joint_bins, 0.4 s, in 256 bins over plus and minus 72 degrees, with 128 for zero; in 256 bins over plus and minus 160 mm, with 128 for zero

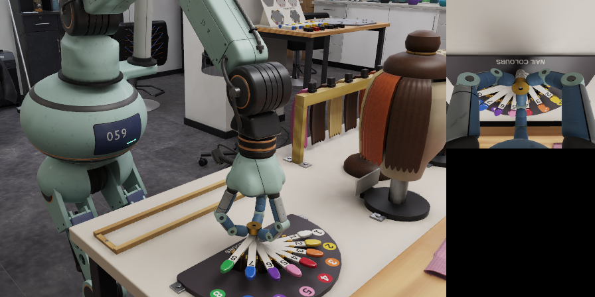R joints 11 57 66 2 49 -68, 602 -123 39, 0 1 -100, 57 82 0, 21, tips 0 -18 132, 16 9 132, -15 10 132. Torso joints 274. Base. Camera 995 -645 448, -62 70 -36, 75 67 1

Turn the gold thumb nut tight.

128 128 128 128 128 209 10 128 128 128 128 128 128 128 128 128 128 128 128 128
